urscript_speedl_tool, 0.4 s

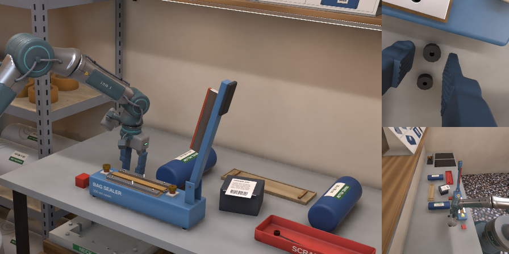R -174 811 1767, -9 99 6, -83 -11 54, 38. Base. Camera 854, 1 34 94, 100 -4 0

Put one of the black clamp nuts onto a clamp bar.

speedl(in_tool([-0.001, -0.001, 0.002, -0.01, 0.00, -0.01]), a=5)
rq_move(148)
set_base([0.000, 0.000, 0.000])
